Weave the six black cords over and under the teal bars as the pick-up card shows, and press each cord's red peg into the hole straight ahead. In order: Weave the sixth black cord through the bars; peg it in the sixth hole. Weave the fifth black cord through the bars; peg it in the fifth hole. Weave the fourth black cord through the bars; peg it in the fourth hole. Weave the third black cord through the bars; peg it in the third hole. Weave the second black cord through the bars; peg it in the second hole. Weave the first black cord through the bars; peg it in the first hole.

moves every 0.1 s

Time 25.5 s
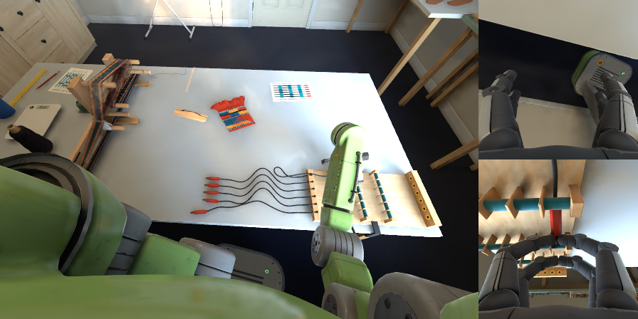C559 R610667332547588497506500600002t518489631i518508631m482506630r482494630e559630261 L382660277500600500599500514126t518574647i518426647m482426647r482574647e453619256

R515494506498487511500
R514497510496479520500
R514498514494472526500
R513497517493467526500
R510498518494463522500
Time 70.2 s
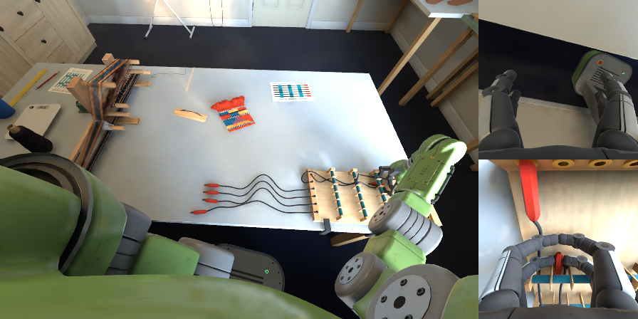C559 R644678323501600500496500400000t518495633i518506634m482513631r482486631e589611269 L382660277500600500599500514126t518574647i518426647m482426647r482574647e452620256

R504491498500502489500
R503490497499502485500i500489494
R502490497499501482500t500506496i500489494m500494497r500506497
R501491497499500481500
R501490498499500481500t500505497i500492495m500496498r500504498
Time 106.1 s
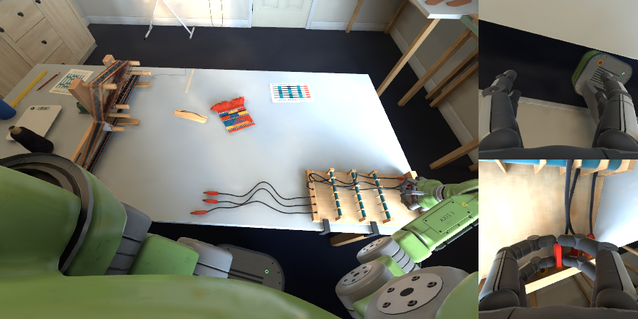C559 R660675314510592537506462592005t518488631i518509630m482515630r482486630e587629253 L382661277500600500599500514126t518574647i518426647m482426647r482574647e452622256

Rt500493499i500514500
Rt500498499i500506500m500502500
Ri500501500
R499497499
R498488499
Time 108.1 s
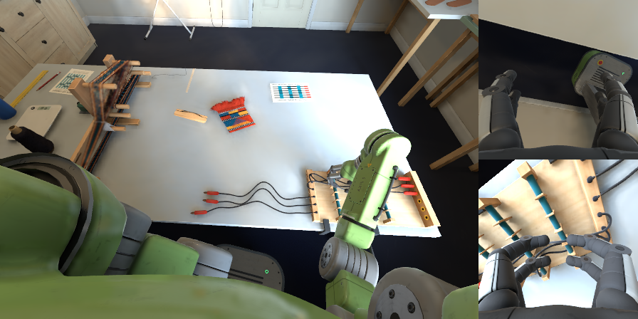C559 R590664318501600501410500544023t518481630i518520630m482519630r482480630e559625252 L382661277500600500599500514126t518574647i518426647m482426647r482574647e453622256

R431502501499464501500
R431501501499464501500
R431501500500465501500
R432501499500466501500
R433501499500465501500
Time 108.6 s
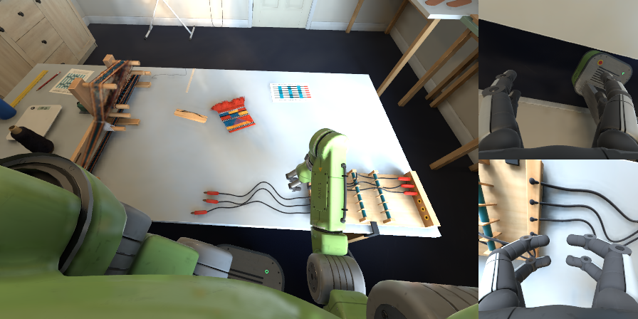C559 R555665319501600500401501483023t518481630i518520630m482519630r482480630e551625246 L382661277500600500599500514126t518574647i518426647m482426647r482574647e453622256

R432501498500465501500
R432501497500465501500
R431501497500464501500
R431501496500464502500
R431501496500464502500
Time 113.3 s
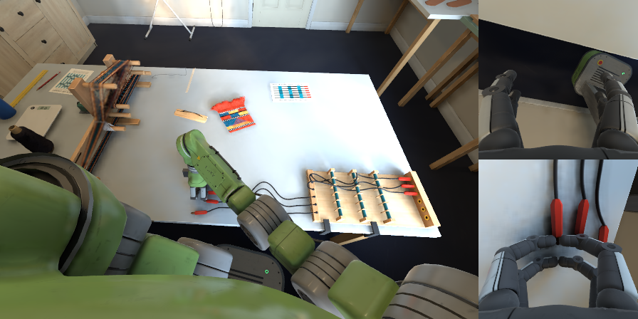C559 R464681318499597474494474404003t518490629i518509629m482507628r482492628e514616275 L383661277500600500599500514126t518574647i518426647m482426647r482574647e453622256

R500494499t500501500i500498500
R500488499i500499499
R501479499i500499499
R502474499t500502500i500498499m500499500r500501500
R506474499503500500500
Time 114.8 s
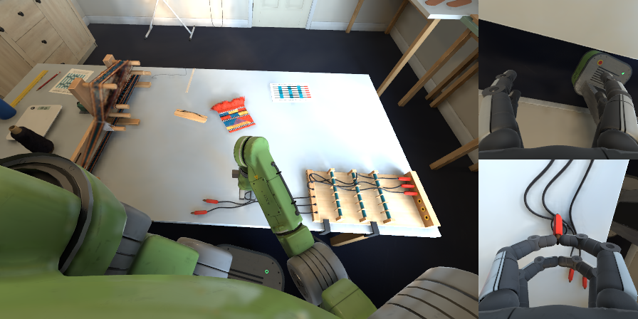C559 R511666316499600500494500400002t518491630i518509630m482506629r482493629e543623248 L382662277500600500599500514126t518574647i518426647m482426647r482574647e453622256

R567500496
R566500497
R564501496
R563501496
R561501496
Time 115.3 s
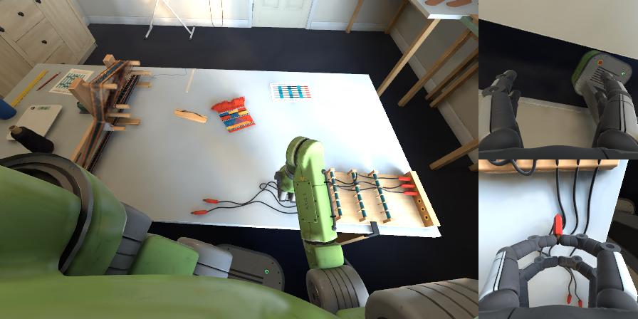C559 R544666314499600500494500400002t518491630i518509630m482506629r482493629e550621239 L382661277500600500599500514126t518574647i518426647m482426647r482574647e453622256

R560501496
R560501496
R557500496500500500500
R553501495500499503500
R544500496500499508500t500502500i500496499
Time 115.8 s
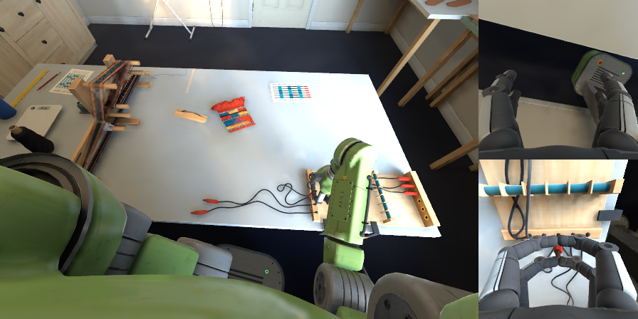C559 R573666312496600500494500400000t518494629i518506628m482505629r482493629e553619240 L382661277500600500599500514126t518574647i518426647m482426647r482574647e453622256

R535498497501498514500
R529497497502498519500r500504499
R526496496502498523500t500503499m500496498r500505498
R523496497502498522500i500496498m500495498r500505498
R519496497502498519500m500496499
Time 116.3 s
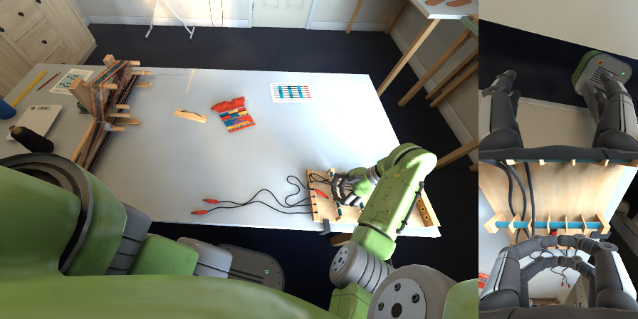C559 R588664310463593502498501400000t518494630i518506629m482506629r482494629e564614249 L382661277500600500599500514126t518574647i518426647m482426647r482574647e452622256

R513497498501498513500t500501500i500499500m500498500r500502500
R506498498r500501500
R501499499500500501500m500498499
Rt500501499r500502499
hold
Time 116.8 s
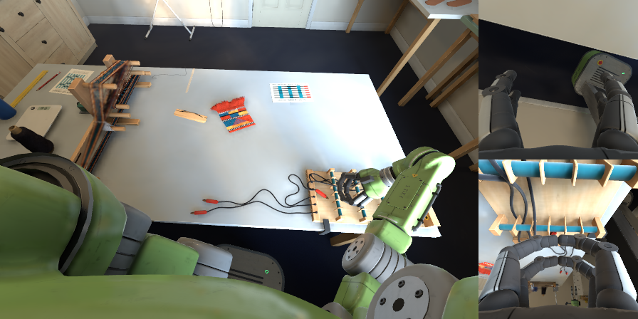C559 R591663310452588503499502400000t518494630i518507630m482506630r482493630e569611252 L382661277500600500599500514126t518574647i518426647m482426647r482574647e452622256

hold
R499500499498508493500t500500499i500499499m500499499r500501499
R498499500495517485500t500494500i500505500m500505500r500495500
R496499500493525479500t500486502i500514501m500515501r500486501
R495499500491530476500t500482501i500519501m500520501r500482501
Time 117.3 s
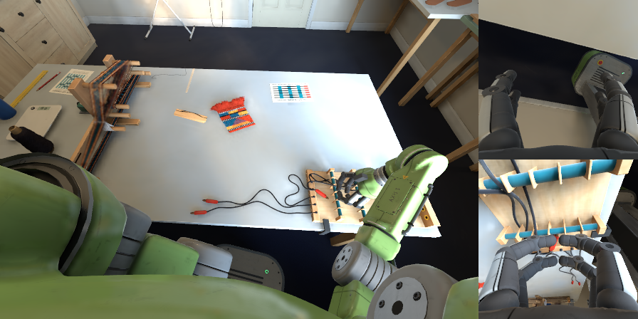C559 R590663310469595505478498403007t518488630i518511630m482510630r482488630e562616247 L382661277500600500599500514126t518574647i518426647m482426647r482574647e452622256

R495500500491534477500m500516501
R496500502492537481500m500509500
R496501502494540488500
R496500502496541494500
R495501501498542498500
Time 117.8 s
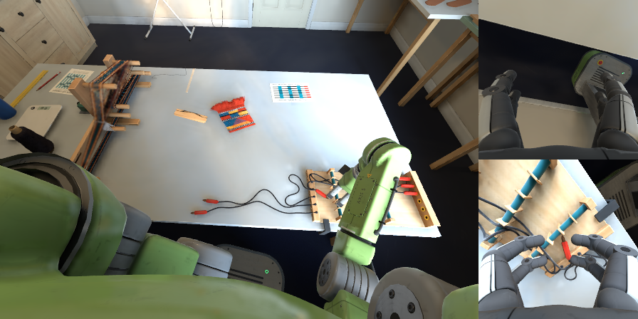C559 R589664311500600500421500438036t518474631i518526631m482526631r482474631e556622244 L382661277500600500599500514126t518574647i518426647m482426647r482574647e453622256

R495500501500543500500e499504501
R495500501500543500500e499501500
R495500501500543500500e499499500
R495501501500543500500e499500500
R495500501500543501500e499501500
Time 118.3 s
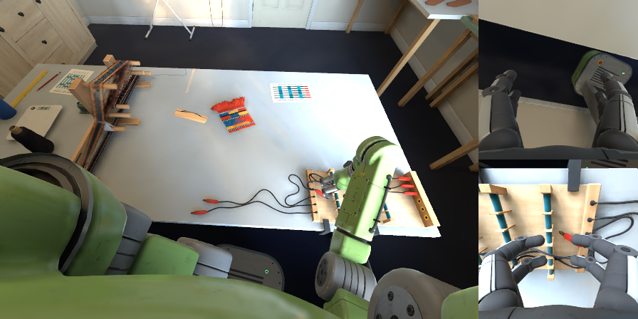C559 R586664312501600500401501511036t518474631i518526631m482526631r482474631e556624244 L382662277500600500599500514126t518574647i518426647m482426647r482574647e453622256

R496500501500543501500e499501500
R496500501500542500500e499501500
R495500501500542500500e499500499
R495500501500543500500e499500499
R495500501500543500500e499500500
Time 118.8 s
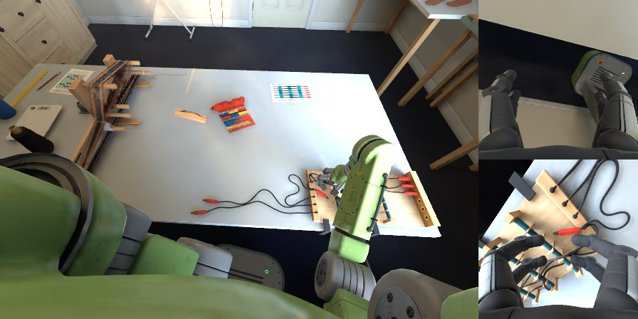C559 R584664312500600500437500578036t518474631i518526631m482526631r482474631e556624245 L382661277500600500599500514126t518574647i518426647m482426647r482574647e452622256

R495501501500543500500e499501500
R495500501501543500500e499501500
R496500501501542500500e499500499
R496501500500538500500
R496502500500533500500
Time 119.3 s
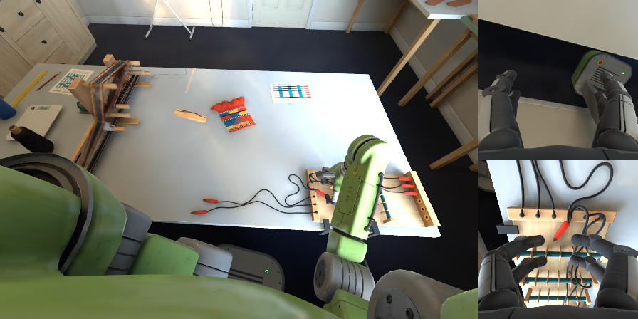C559 R581665313500600500507500600036t518474631i518526631m482526631r482474631e555624245 L382661277500600500599500514126t518574647i518426647m482426647r482574647e452622256

R498503500500521500500e499503500
R500504500500510500500
hold
hold
hold
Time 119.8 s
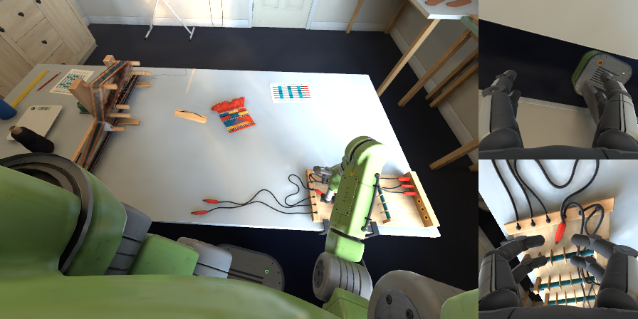C559 R581666313500600499527500596036t518474631i518526631m482526631r482474631e555626245 L382662277500600500599500514126t518574647i518426647m482426647r482574647e453622256

hold
R500504500502494507500t500496500i500504500m500504500r500496500
R500510501503489513500
R500514501503486516500
R500514501503487515500
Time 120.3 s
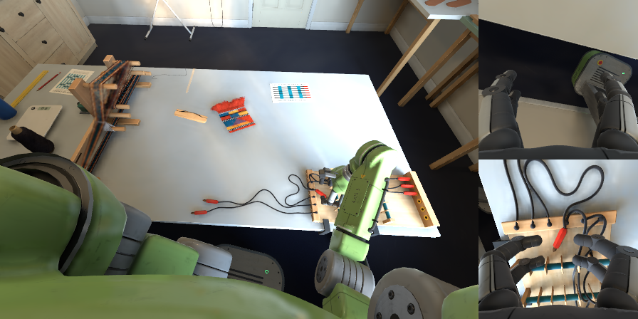C559 R580671314482598502512500599043t518470631i518530631m482530631r482470631e557627246 L382662277500600500599500514126t518574647i518426647m482426647r482574647e453622256

R500515500502491511500
R500514500e502503501
R500512500e500503499
R500510499e499503498
R499509499
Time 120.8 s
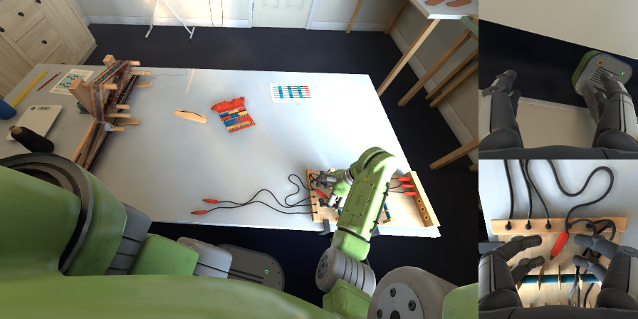C559 R580677314476597502506500600044t518470631i518530631m482530631r482470631e559628247 L382662277500600500599500514126t518574647i518426647m482426647r482574647e453622256

R500508499t500506500i500497500m500497500r500503500
Rt500508500i500495500m500495500r500506500
Ri500495500m500495500
R500500499t500503500i500495500m500495500r500506500
Ri500495500m500495500r500506500
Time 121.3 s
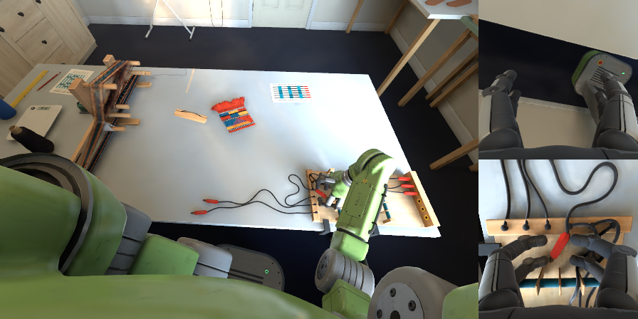C559 R580679314476597502506500600030t518478631i518524631m482524631r482477631e558629246 L382662277500600500599500514126t518574647i518426647m482426647r482574647e452622256

Ri500495500m500495500r500506500
Rt500501500i500495500m500495500r500506500
Rt500503500i500495500m500495500r500506500
Rt500503500i500495500m500495500r500506500
Rt500504500i500495500m500495500r500506500
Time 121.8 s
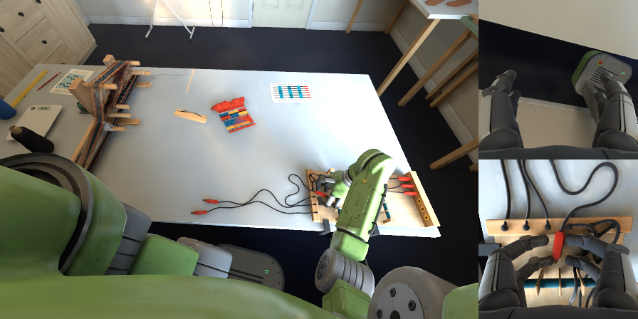C559 R580679314476597502506500600021t518481631i518517631m482517631r482485631e558629246 L382662277500600500599500514126t518574647i518426647m482426647r482574647e452622256

Rt500504500i500495500m500495500r500506500
Rt500504500i500495500m500495500r500506500
Rt500504500i500495500m500495500r500506500
Rt500504500i500495500m500495500r500506500
Rt500500499i500499499m500499499r500501499
Rt500503498i500495497m500495497r500505497
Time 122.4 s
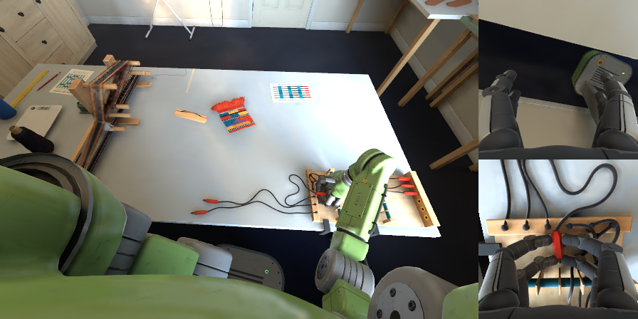C559 R580679314476597502506500600011t518485632i518513632m482512632r482492632e558629246 L382662277500600500599500514126t518574647i518426647m482426647r482574647e452622256

Rt500505496i500491495m500492495r500509494
Rt500506497m500492496
Rt500505498r500508496
hold
hold
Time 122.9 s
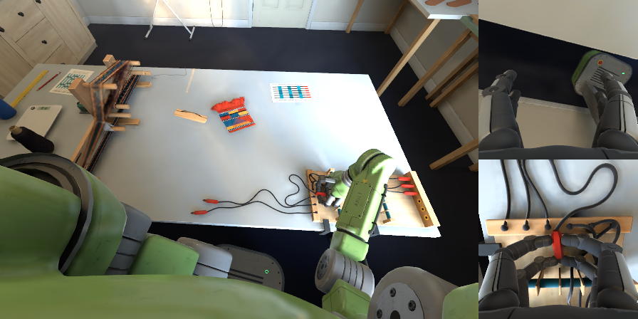C559 R580679314476597502506500600010t518486630i518512631m482511631r482493631e558629246 L382662277500600500599500514126t518574647i518426647m482426647r482574647e452622256

R499495499
R499490499500500498500
R497483500500500493500
R495478500500500488500t500503499i500495498m500494498r500506497
R493477501499500485500
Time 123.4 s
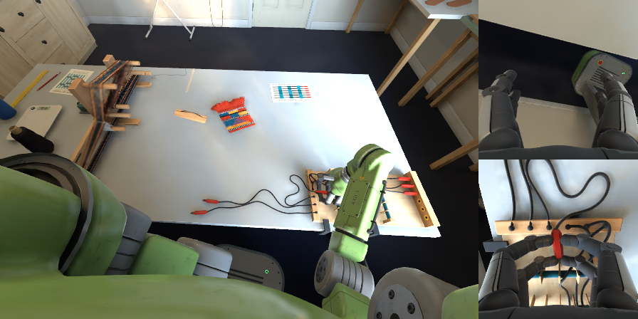C559 R579673314485599502506499600008t518487630i518511631m482511631r482493631e556627245 L382662277500600500599500514126t518574647i518426647m482426647r482574647e452622256

R492481501499500485500
R494489501499500490500
hold
hold
R501500499500500500500
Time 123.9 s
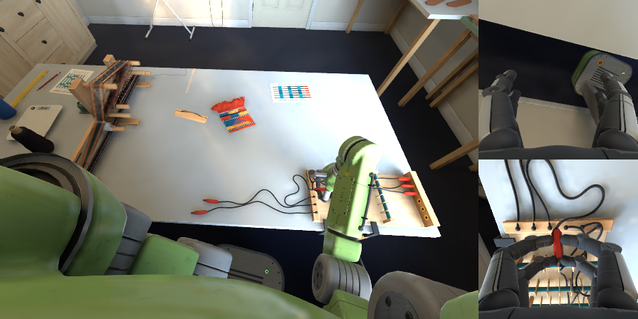C559 R577668315500600500506500600008t518487630i518511631m482511631r482492631e554625244 L382662277500600500599500514126t518574647i518426647m482426647r482574647e453622256

hold
hold
R492500501500491500500
R483500502500480500500
R474500503500469500500
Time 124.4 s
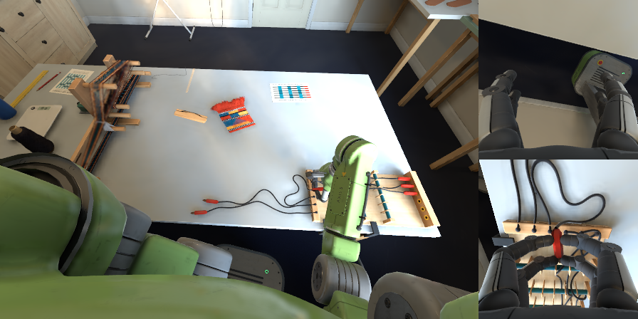C559 R574668315500600500493500600008t518487630i518511631m482511631r482492631e554625244 L382662277500600500599500514126t518574647i518426647m482426647r482574647e452622256

R469499504500462500500
R465499505500458500500
R464500505500457500500t500503498i500493497m500493496r500507496
R464500505500457501500i500493496r500508495e495492500 Le500501500
R464499505500456501500t500504498
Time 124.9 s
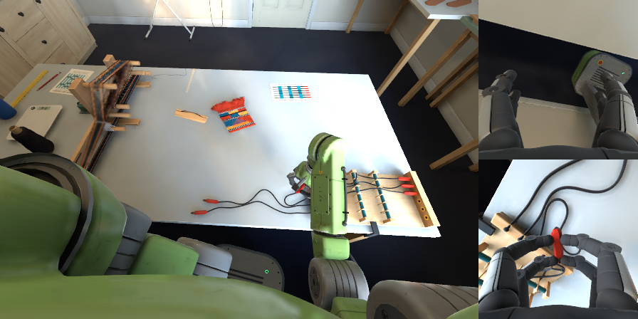C559 R556668318501600500427500569008t518487630i518511631m482511631r482492631e551623244 L383662277500600500599500514126t518574647i518426647m482426647r482574647e453623256

R464499504500456501500
R464500504500456500500
R464500505500457501500
R464499505501457501500
R465499505501457501500
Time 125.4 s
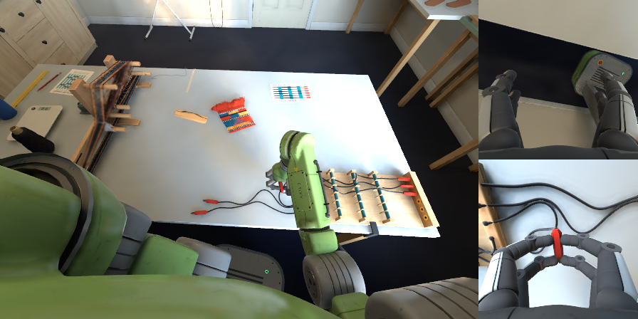C559 R537668321500600500400500496008t518487630i518511631m482511631r482492631e548620247 L382662277500600500599500514126t518574647i518426647m482426647r482574647e453623256

R465500505500457500500
R464499505500457500500
R464499504500456501500
R464500504500456501500
R464500505500456501500
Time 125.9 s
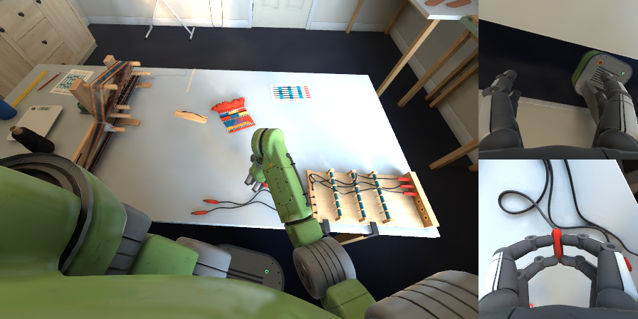C559 R518669324501600500433500426008t518487630i518511631m482511631r482492631e543617253 L383662277500600500599500514126t518574647i518426647m482426647r482574647e453623256

R464500505501457501500
R463502505501459501500
R463508504500467501500
R464514503500478500500
R469518501501489500500
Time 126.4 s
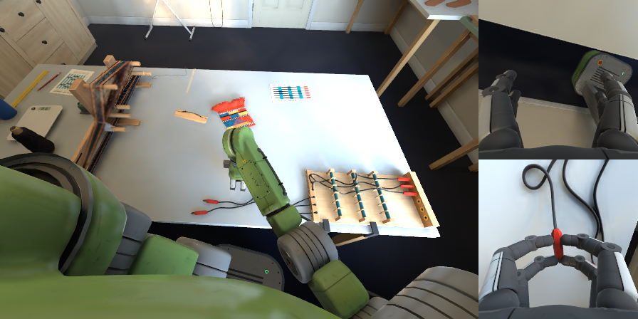C559 R499672327501600499491499400008t518487630i518511631m482511631r482492631e535615260 L383662277500600500599500514126t518574647i518426647m482426647r482574647e453623256

R475519500501497501500
R485518500
R493514500
R499511499
R501509499t500502499i500495498m500495497r500505497
